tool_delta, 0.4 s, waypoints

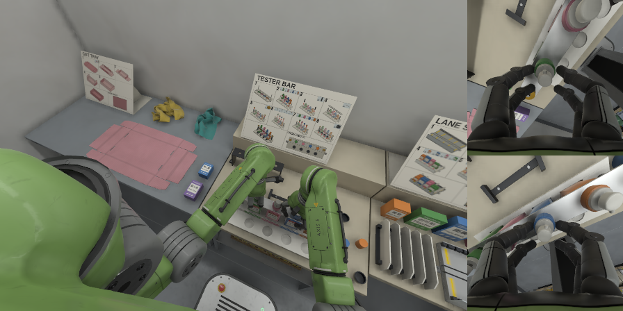R 224 708 257, 0 100 0, 63 0 -77, 33, tips 18 -25 146, 18 24 146, -18 24 146, -18 -24 146. L 75 707 333, 1 100 0, 8 0 -100, 34, tips 19 25 146, 18 -25 147, -18 -25 147, -18 24 146. Base. Camera 853, 0 80 61, 100 0 0

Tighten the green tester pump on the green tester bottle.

R500504501501501480499t500499500i500500500m500500500r500500500 L500502501500500480499i500500500m500500500r500500500 B500500500
